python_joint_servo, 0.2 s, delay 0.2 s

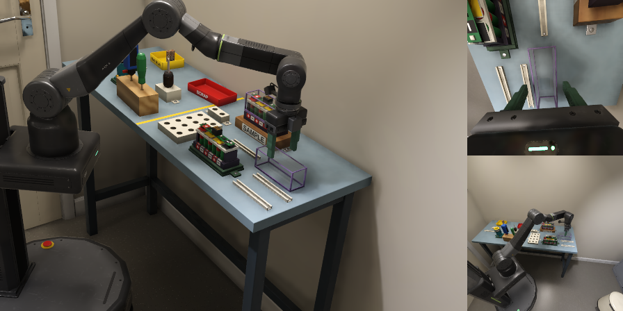R joints 5 59 39 0 82 46, 746 -128 89, 0 0 -100, 78 63 0, 72. Torso joints 414. Base. Camera 628 -1509 849, -1 87 -50, 100 5 7
arm.servo_j([0.091, 1.025, 0.674, 0.001, 1.440, 0.796])
arm.gripper.move(0.072)
torso.move(0.414)
base.move(0.000, 0.000, 0.000)

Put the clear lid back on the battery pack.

arm.servo_j([0.090, 1.044, 0.704, 0.001, 1.391, 0.796])
